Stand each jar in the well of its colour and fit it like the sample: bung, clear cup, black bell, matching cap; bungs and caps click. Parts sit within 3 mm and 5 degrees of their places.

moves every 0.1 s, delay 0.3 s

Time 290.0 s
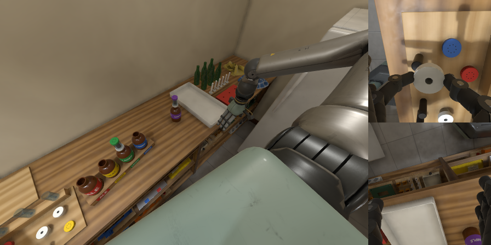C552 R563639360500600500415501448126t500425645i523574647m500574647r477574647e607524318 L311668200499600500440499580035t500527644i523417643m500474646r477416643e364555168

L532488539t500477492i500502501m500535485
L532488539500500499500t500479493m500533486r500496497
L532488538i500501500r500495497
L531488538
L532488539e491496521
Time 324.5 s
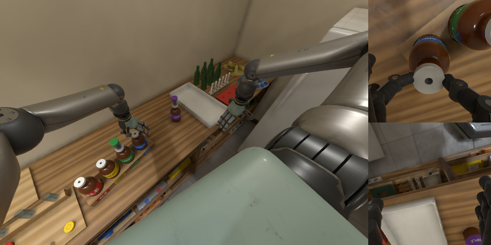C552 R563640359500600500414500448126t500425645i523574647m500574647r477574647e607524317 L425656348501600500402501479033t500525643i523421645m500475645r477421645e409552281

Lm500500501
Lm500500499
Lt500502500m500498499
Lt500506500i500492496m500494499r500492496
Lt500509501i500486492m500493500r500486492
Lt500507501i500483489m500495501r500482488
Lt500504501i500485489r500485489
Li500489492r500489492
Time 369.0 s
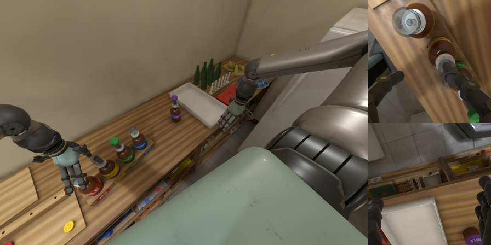C552 R563639360500600500414500448126t500425645i523574647m500574647r477574647e607524317 L392634296501600500485500599070t500544645i523398629m500457647r477398629e367527235

L500503496500513500500
L500507498
L500510498
L500509499500500500500
L499505498
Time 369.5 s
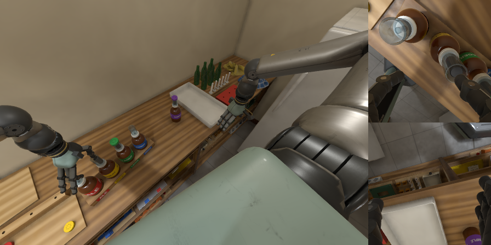C552 R563639360500600500414500448126t500425645i523574647m500574647r477574647e607524317 L392636295500600500513500599070t500544645i523398629m500457647r477398629e366528235

L498502497
L498502495
L498502495
L497500496t500499500
L498498497
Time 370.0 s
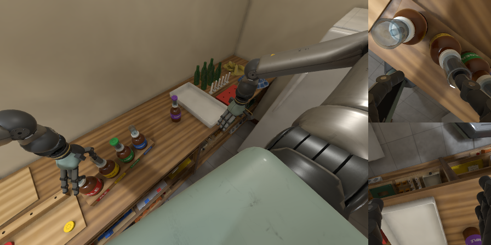C552 R563639360500600500414500448126t500425645i523574647m500574647r477574647e607524317 L392638295500600500514500599070t500545645i523398629m500457647r477398629e366530236

L499494498
L500489498
L496488506
L489491520
L485494528
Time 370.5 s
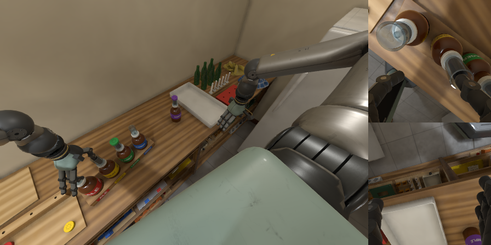C552 R563639360500600500414500448126t500425645i523574647m500574647r477574647e608524317 L392637294500600500513500599070t500545645i523398629m500457647r477398629e366529234

L486496527
L490497518
L495498506
L498499499501500500500
hold
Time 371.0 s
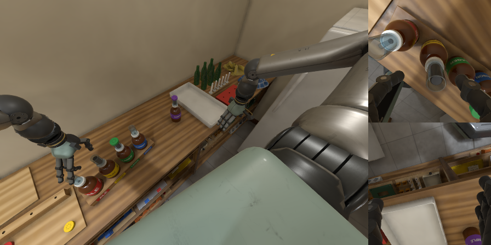C552 R563639360500600500415501448126t500425645i523574647m500574647r477574647e607524317 L386633305500600500513500599070t500545645i523398629m500457647r477398629e369528241

hold
hold
L496495492500499500500t500499500m500502500
L490490483t500495500m500505500
L484488472500498500500t500492500m500509500
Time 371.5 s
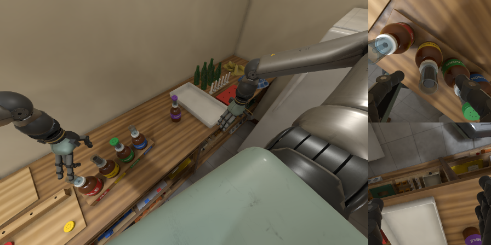C552 R563639360500600501415501448126t500425645i523574647m500574647r477574647e608524317 L385633307500600500513500599070t500545645i523398629m500457647r477398629e369528242

L479490464500497500500t500489500m500511500e489494468
L475494458500496500500t500488500m500512500e487497460
L473499455500495500500t500488500m500510500e487502457
L474505456500495499500t500497499m500505499r500501501e489507458
L474511457500496500500t500499500m500501500r500499500e490515459
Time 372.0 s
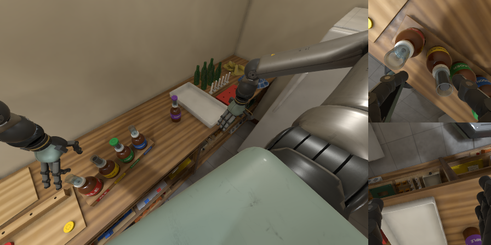C552 R563639360500600500414500448126t500425645i523574647m500574647r477574647e607524317 L379629297500600500510500599057t500539645i523398629m500464647r477398629e365526230

L474516456499495500500t500498500m500502500e490524457
L474519457500495500500m500502500e494523461
L475521457500495500500t500494499i500503502m500508498r500503503e497521462
L476521459500495500500t500498500i500499500m500501500r500501500e499523463
L475522458500495500500t500498500i500499500m500503500
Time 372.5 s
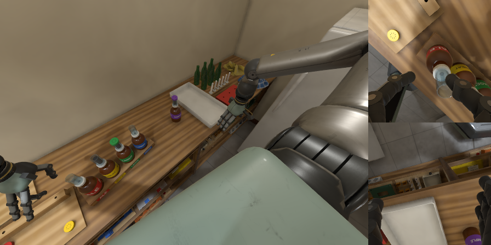C552 R563639360500600500414500448126t500425645i523574647m500574647r477574647e608524317 L364633274500600500501500600041t500531645i523398629m500473646r477397629e359532205

L475522458500495501500m500497501
L476521459500495501500e505520467
L476521459500495500500r500498498e507520470
L475522458499495500500i500499499e507516474
L475521459500495501500r500498498
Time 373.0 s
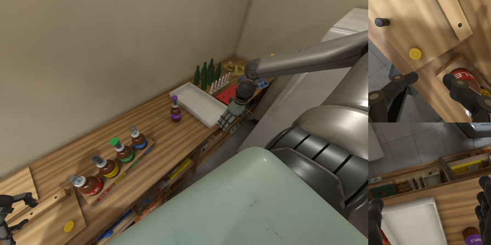C552 R563639360500600500415501448126t500425645i523574647m500574647r477574647e608524318 L349646250500600501491499600033t500527645i523397629m500476646r477402633e360546181

L476521460500495500500
L477521460500495500500r500498498
L476521459500495501500
L475521458500496501500
L475521458500496500500r500496496
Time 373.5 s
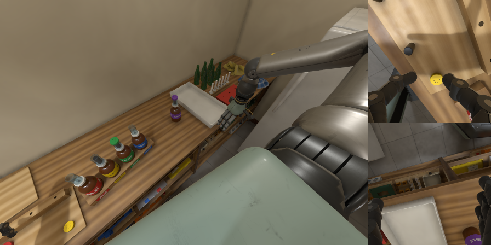C552 R563638360500600500414501448126t500425645i523574647m500574647r477574647e608524318 L337656230501600500483500598035t500527645i523399631m500475646r477403634e363552170

L476521460500496500500
L478519463500496501500
L480517466500497501500
L485513473500497501500
L489509480
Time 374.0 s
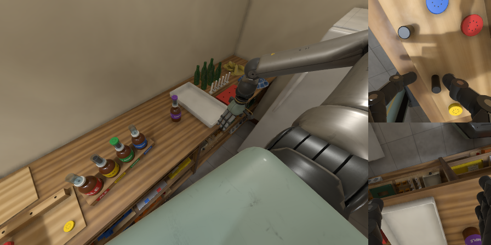C552 R563638360500600500415501448126t500425645i523574647m500574647r477574647e608524318 L323668208501600500475500597035t500527645i523399631m500475646r477405635e366554165

L494505489
L499501496
hold
hold
hold
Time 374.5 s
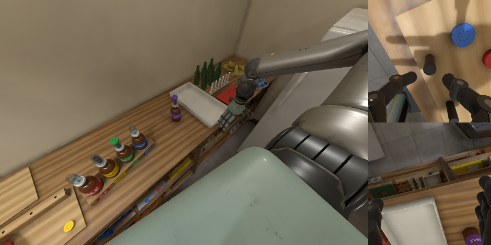C552 R563638360500600500414501448126t500425645i523574647m500574647r477574647e608524318 L315675195500600500471500596035t500527645i523399631m500475646r477405635e365555166

hold
L502499500
hold
hold
L501499500
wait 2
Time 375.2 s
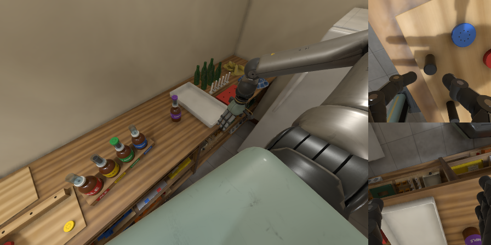C552 R563638360500600500414501448126t500425645i523574647m500574647r477574647e608524318 L315675195500600500471500596035t500527645i523399631m500475646r477405635e365555165

L500505499t500497500m500503500r500493494
L500512499t500495500m500504500
L500515499m500504500r500493494
L500514500t500495500m500505500e497507510
L501509499t500495500m500504500
Lt500495500m500504500
Lt500495500m500504500
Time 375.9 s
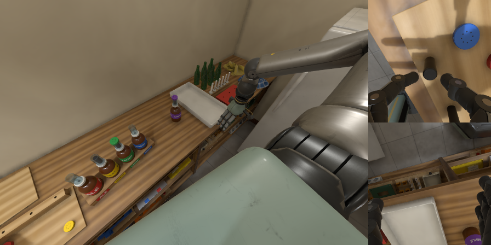C552 R563638360500600500415501448126t500425645i523574647m500574647r477574647e608524318 L315680195500600500471500596028t500524645i523399631m500478646r477401632e364556169

Lt500495500m500504500
L501499500t500499499m500502499
Lt500496498i500501500m500507497r500500499
L501498500t500494497i500504503m500512495r500503503
L501494500t500492497i500507505m500513495r500506505
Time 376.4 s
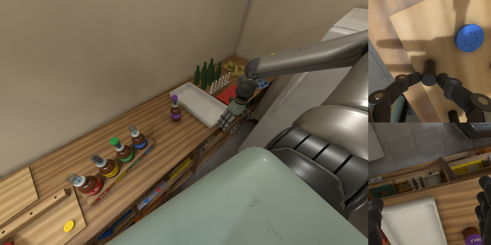C552 R563639360500600500414501448126t500425645i523574647m500574647r477574647e608524318 L315682195500600500471500596019t500518645i523399630m500482647r477399631e364558170

L503488502i500506505m500512496r500507505
L507481508i500504503r500507505
L512476517i500502501
L518474527r500507504
L523473535
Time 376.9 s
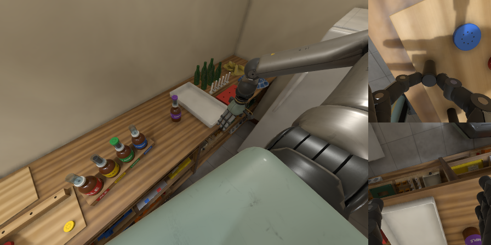C552 R563639360500600500414501448126t500425645i523574647m500574647r477574647e608524318 L315680195500600500471500596017t500518644i523408638m500483646r477405635e364557168

L525474539i500504502r500506504
L526474541i500506503r500506503
L527474541
L527474541i500506503r500503501
L527474541i500506503r500503501
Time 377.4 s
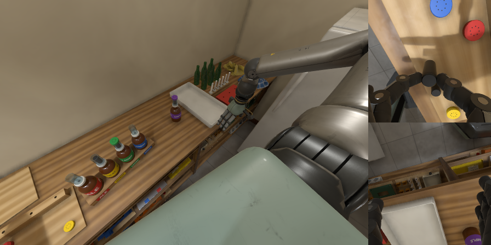C552 R563639360500600500415501448126t500425645i523574647m500574647r477574647e608524318 L325666211499600500471500596017t500518644i523411640m500483646r477414641e366554164

L526474539500500499500r500504502
L526474540
L526474540
L526474540
L526473541
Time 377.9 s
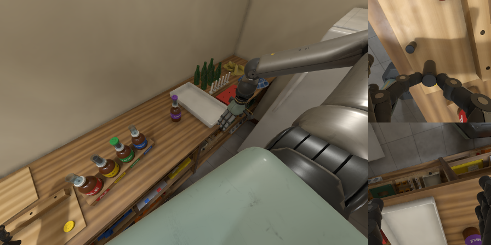C552 R563639360500600500414501448126t500425645i523574647m500574647r477574647e608524318 L339652233499600500471500596017t500518644i523420644m500483646r477420644e363553170

Re499500501 L526474540e492486536
L527475540e493479538
L526474539e496472540
L526474539e499469542
L523475537e503468542
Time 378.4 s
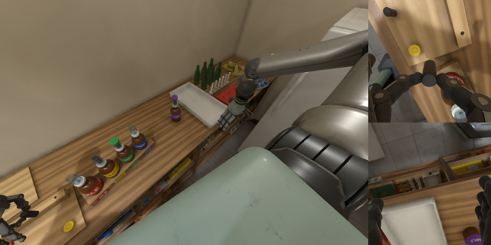C552 R563639360500600500414501448126t500425645i523574647m500574647r477574647e608524318 L353638256500600500471500596017t500518644i523421645m500483646r477423645e359548186

L522478534e505473538
L518484527e506479532
L513490519e506484525
L507494510e504490515
hold
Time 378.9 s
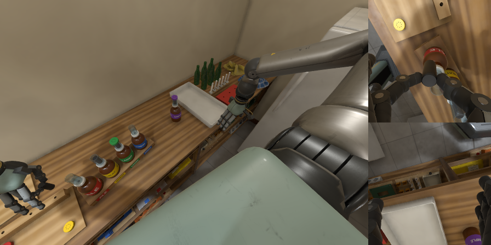C552 R563638360500600500414501448126t500425645i523574647m500574647r477574647e607523317 L367624278500600500471500596017t500518644i523421645m500483646r477423645e359531209

hold
hold
hold
L500499499
L499499499
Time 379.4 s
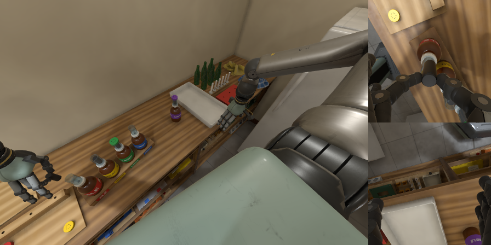C552 R563639360500600500415501448126t500425645i523574647m500574647r477574647e607524317 L370623282500600500471500596017t500518644i523421645m500483646r477423645e360528212

hold
L499499498
hold
hold
hold
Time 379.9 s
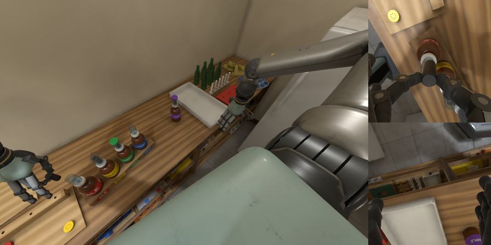C552 R563639360500600500414500448126t500425645i523574647m500574647r477574647e607524317 L370623282500600500471500596017t500518644i523421645m500483646r477423645e360528212

L511502502499500499500
L520504505498500499500
L518505505
L511507503
L505510500
L501512498
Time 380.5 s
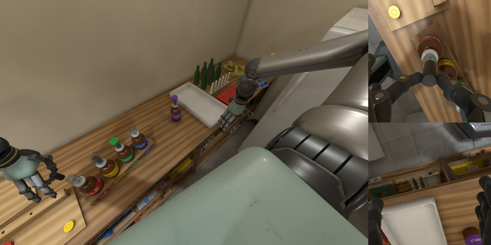C552 R563639360500600500414501448126t500425645i523574647m500574647r477574647e608524317 L374624283501600499471502596017t500518644i523421645m500483646r477423645e361528216

L499515498
L499517498
L500516499
L501513499
L500507498
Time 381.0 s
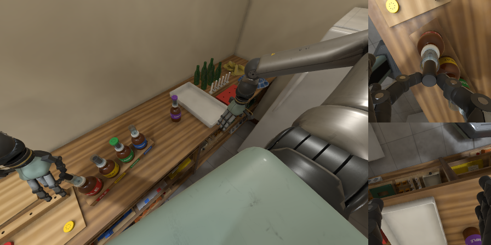C552 R563639360500600500414500448126t500425645i523574647m500574647r477574647e607524317 L377630284501600498471502596017t500518644i523421645m500483646r477423645e360531218

hold
hold
hold
L500500499t500494498i500501500m500508497
L500501499t500498499m500503499
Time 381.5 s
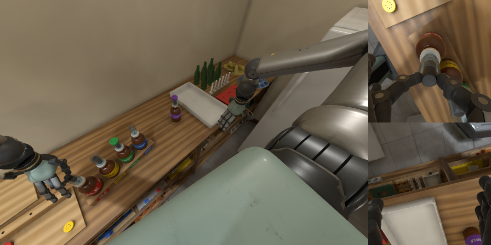C552 R563639360500600500414500448126t500425645i523574647m500574647r477574647e607524317 L377636284501600498471502596017t500518644i523421645m500483646r477423645e360534219

Lt500501500i500499500m500499500
Li500499500
L500499499t500501500m500499500
L498497498t500501500m500499500
L487493494t500503500m500497500
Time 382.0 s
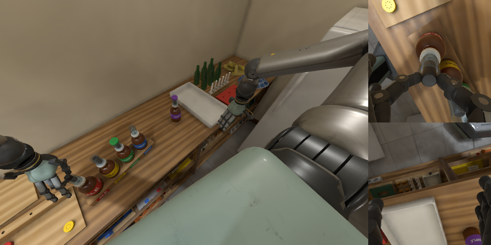C552 R563639360500600500415501448126t500425645i523574647m500574647r477574647e607524317 L377636284501600498471502596019t500519644i523421645m500482646r477423645e360534219

L477490490t500508500i500492496m500493500r500492496e499495488
L482493491t500511500i500486492m500490500r500486492e500494492
L492497496t500510500i500483489m500491500r500481488e500498498
Lt500507500i500485489r500483489
Li500489492
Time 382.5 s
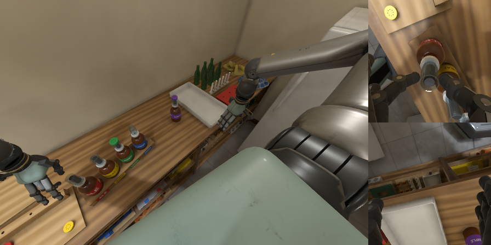C552 R563639360500600500414500448126t500425645i523574647m500574647r477574647e607524317 L370633282501600498471502596028t500523645i523418643m500478646r477419644e360533216

Li500493494r500493494
Li500496497
L501500498r500497498
hold
hold
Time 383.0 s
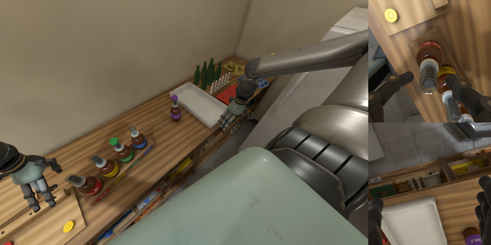C552 R563639360500600500414500448126t500425645i523574647m500574647r477574647e607524317 L370633282501600498471502596043t500532645i523399631m500470646r477400631e360532215

hold
L504500494500506500500t500502500m500497500
L507501490501512500500t500506500m500494500
L508501488501514500500t500509500m500491500
L508501488501514500500t500512500m500489500
L508501488501514500500t500509500
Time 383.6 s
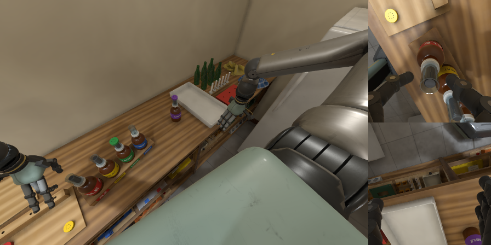C552 R563639360500600500415501448126t500425645i523574647m500574647r477574647e608524317 L371633281501600498474502597044t500532645i523398629m500470646r477397629e360532215

L508501489500514500500
L508501489500515501500
L508502490501513501500m500499501
L505506492501508500500
L501509496
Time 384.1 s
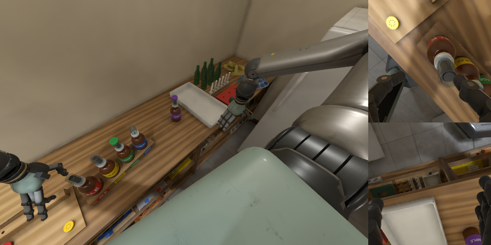C552 R563639360500600500415501448126t500425645i523574647m500574647r477574647e607524317 L375634276501600499501501600067t500543645i523398629m500458646r477397629e359533210

L500510498
L500508499
hold
L499502497
L498502497499500500500
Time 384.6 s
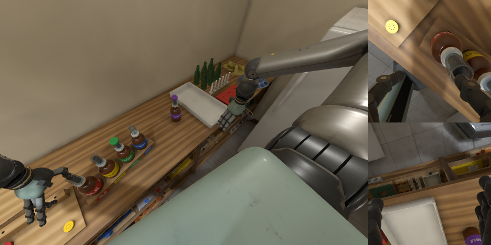C552 R563639360500600500415501448126t500425645i523574647m500574647r477574647e607524317 L377637273500600500514500599069t500544645i523398629m500457647r477397629e358535209

hold
L498500498e501496505
L499497498t500500501
L499492498
L499487501
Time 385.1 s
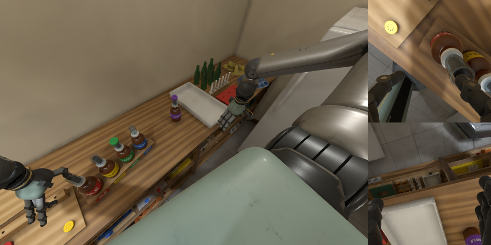C552 R563639360500600500415500448126t500425645i523574647m500574647r477574647e607524318 L376638273500600501514499599070t500545644i523398629m500457647r477397629e358535208

L493489513
L486492526
L485496528
L487497524
L493498512
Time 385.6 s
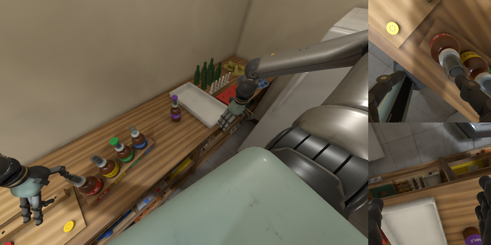C552 R563639360500600500414501448126t500425645i523574647m500574647r477574647e607524318 L375634275500600500513500599070t500545645i523398629m500457647r477397629e359533210

L498498502
hold
hold
hold
hold
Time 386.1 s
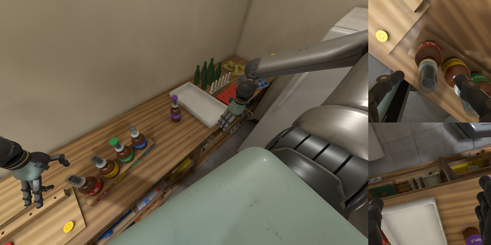C552 R563639360500600500414500448126t500425645i523574647m500574647r477574647e608524317 L370633285500600500514500599070t500545645i523398629m500457647r477397629e360532217

L499501500
hold
hold
L500499498
hold
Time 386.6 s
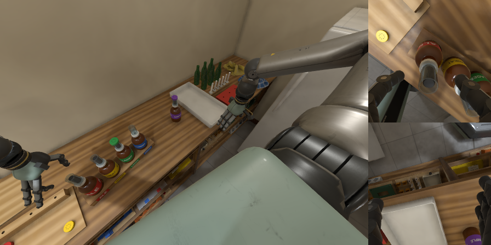C552 R563639360500600500414501448126t500425645i523574647m500574647r477574647e607524317 L369633285500600500513500599070t500545645i523398629m500457647r477397629e360532218

hold
L497503491t500498500m500503500
L493507481500499500500t500494500m500507500
L488511471500498500500t500491500m500510500e496505477
L485514464500498500500t500489500m500511500
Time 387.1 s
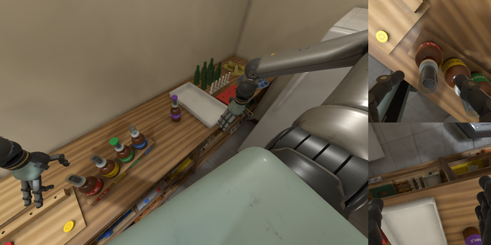C552 R563639360500600500415500448126t500425645i523574647m500574647r477574647e607524317 L369633285500600500514500599070t500545645i523398629m500457647r477397629e360532217

L483517461501497500500t500488500m500512500
L482521458500497500500t500489500m500505500e496522462
L482526457500497500500t500494499m500506499e498525461
L482527460500497500500t500498499m500503499e500525463
L483527460500496500500t500496498i500501501m500509498r500502502e503524465
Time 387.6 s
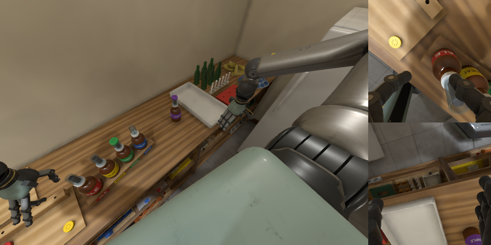C552 R563638360500600500415500448126t500425645i523574647m500574647r477574647e608523317 L362641268500600500509500600045t500533646i523398629m500471647r477397629e358539199

L483528459500496500500t500498500i500500499m500501500r500499500e505520468
L483528459500497500500t500497500m500502500r500501500e507515471
Re499499501 L483526461500497500500t500500501m500497501r500500499e507513473
L484527460500497501500i500496496r500499499
L483526460500497501500i500496496r500498498
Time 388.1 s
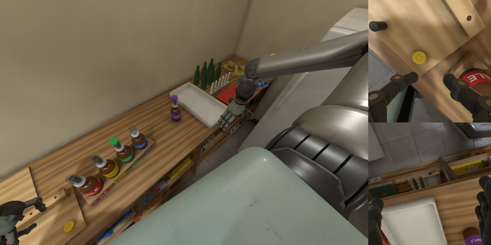C552 R563639360500600500414501448126t500425645i523574647m500574647r477574647e608524317 L352656246501600500503500600033t500527644i523399631m500477646r477397629e360550180

L484524464500497500500i500496496
L487523467500497500500i500496496r500496496
L490518474i500496496r500496496
L492513479i500496496r500497498
L496506489
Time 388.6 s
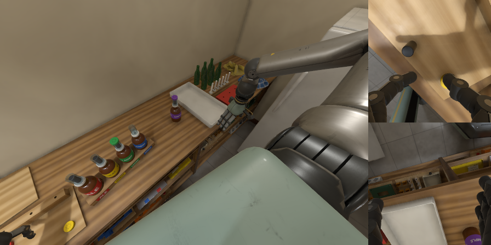C552 R563639360500600500415501448126t500425645i523574647m500574647r477574647e607523318 L343669228501600500498500600035t500528645i523401632m500475647r477401632e363554171

Lr500496497
Lr500498498
Li500496496
hold
Lr500498498
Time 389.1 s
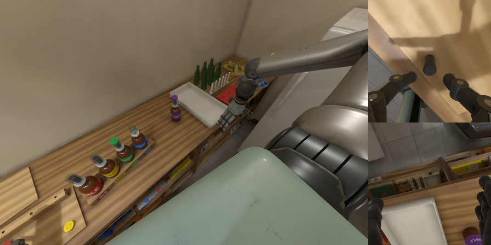C552 R563638360500600500414501448126t500425645i523574647m500574647r477574647e607523318 L339675219500600500497500600035t500528645i523401633m500474647r477398630e364555168

Lr500497497
L501498499i500496496
hold
L501499500
hold
Li500496496
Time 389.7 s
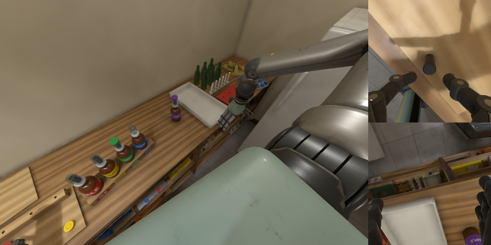C552 R563639360500600500414501448126t500425645i523574647m500574647r477574647e607523318 L340675219500600500497500600035t500528645i523402633m500474647r477400631e364555168

L501503499t500496500m500503500r500498498
L500509498t500494500i500495496m500505500
L500514498
L500516498t500494500m500505500
L500512499t500494500m500505500
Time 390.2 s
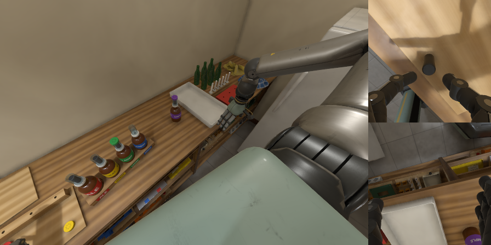C552 R563639360500600500415501448126t500425645i523574647m500574647r477574647e607523318 L340676219500600500497500600033t500526645i523402633m500475647r477400631e364555168

L501506499t500494500m500505500
Lt500494500m500505500
Lt500499499m500502499
Lt500496498i500501500m500507497r500498498
Lt500493497i500503503m500512495r500501501
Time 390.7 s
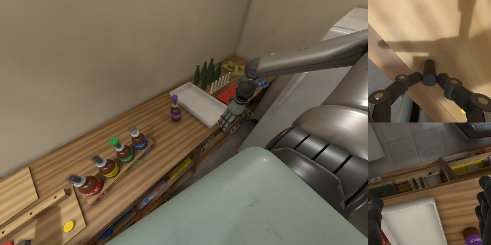C552 R563639360500600500414501448126t500425645i523574647m500574647r477574647e608523318 L340682219500600500497500600019t500519645i523398630m500482647r477400632e363557172

Lt500491497i500507505m500513495r500505504
Lt500492497i500507505r500506505
L501498499t500492497i500506505r500507505
L501493500i500507504r500506504
L502486502i500507504
